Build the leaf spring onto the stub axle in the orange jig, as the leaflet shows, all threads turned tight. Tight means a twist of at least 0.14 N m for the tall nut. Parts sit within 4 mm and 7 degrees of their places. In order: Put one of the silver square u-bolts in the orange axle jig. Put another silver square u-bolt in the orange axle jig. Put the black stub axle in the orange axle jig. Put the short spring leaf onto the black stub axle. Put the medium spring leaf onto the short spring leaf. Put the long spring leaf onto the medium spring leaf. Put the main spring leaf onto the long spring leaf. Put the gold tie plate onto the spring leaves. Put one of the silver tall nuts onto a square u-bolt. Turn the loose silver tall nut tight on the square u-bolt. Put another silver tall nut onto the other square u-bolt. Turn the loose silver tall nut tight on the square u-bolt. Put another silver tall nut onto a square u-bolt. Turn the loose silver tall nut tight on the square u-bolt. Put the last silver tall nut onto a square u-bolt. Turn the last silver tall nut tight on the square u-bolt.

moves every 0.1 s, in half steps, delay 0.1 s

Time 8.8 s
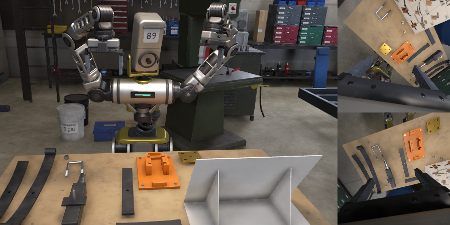C519 R442567549500600500600500507110e400540602 L548561581490599486433483428110e576550642

L587514523498430524500e533542548
L587520523500428528500e533546545
L587530523504428532500e532550543
L585540524506430536500e533556538
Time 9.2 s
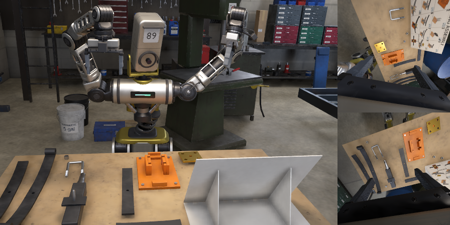C519 R442567549500600500600500507110e400540602 L567563586481595477481473406110e583559652

L580548520511432537500
L572556516514432540500
L565564510518434541500
L556572505524438540500e528568510
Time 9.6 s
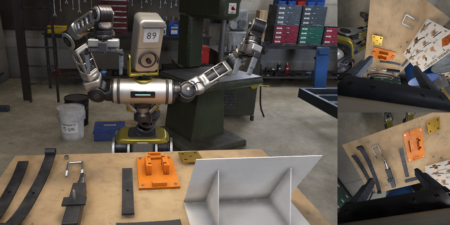C519 R442567549500600500600500507110e400540602 L584573590468590470537483409110e590572659

L545576496528440541500e527566499
L534580487531444541500e526564491
L524580481535448539500e523564485
L513580475537454536500e522558474
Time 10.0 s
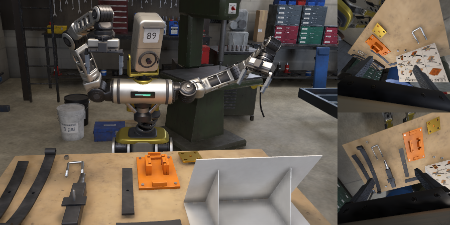C519 R442567549500600500600500507110e400540602 L594589589454583469573516434110e596587660

L501576467540458533500e518554469
L491572461544460529500e516550462
L482566459545464524500e516542453
L476560457546466520500e514536449
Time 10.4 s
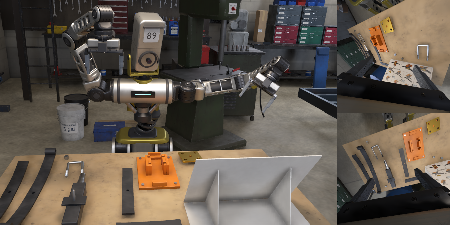C519 R442567549500600500600500507110e400539602 L595606583442578476581550469110e600598653

L472552456545468514500e509526448
L467546455546470507500
L466540456546472504500
L466534459543472499500e499506445
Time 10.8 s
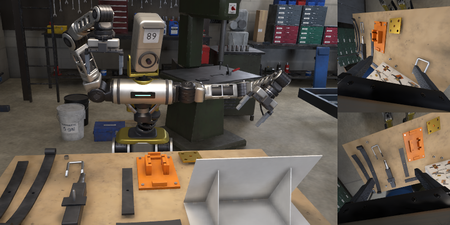C519 R442567549500600500600500507110e400540602 L589617573438578488577563508110e602604642

Re497496500 L467526462541474495500e498494452
L468520466539474491500e496488452
Re500504500 L470516464541470485500e494480451
L474512468537472481500e493476452
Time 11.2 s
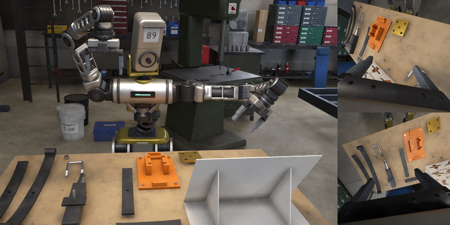C519 R442567550500600500600500507110e400539602 L582623566441581500574554540110e602605632

L481510476529474480500e493478465
L484506482527474481500e492474472
L488502483524474481500e492474472
L492500485521476481500e492480475
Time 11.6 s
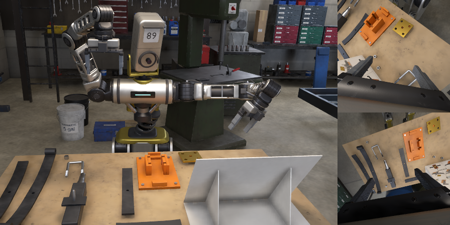C519 R442567549500600500600500507110e400540602 L577625560452587510569531565110e600599623

L495500488518478481500e491476482
L498498490513480482500e493478486
L501496493511480483500e493480489
L502498494510482485500
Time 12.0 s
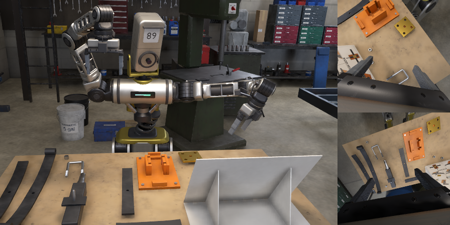C519 R442567549500600500600500507110e400540602 L576625557462591514560513579110e598594619

L502496494507486488500
L501496496505490491500e495486496
L501498498504492493500
L501498498502494494500
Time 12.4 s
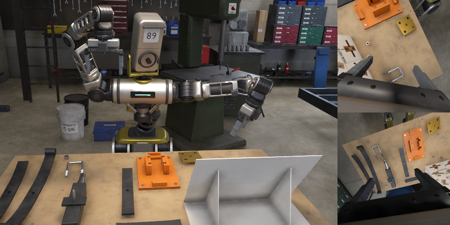C519 R442567549500600500600500507110e400540602 L577625556469594516551502586110e597591617

hold
L500500500
hold
hold
L503504500502502501486
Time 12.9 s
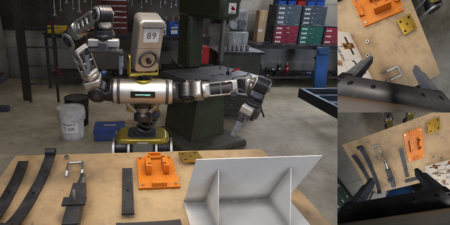C519 R442567549500600500600500507110e400540602 L577624556471594516549500587110e597590617

L514522496503516503500
L528546492502530504500
L543572486503546505500
L557592482506560508500
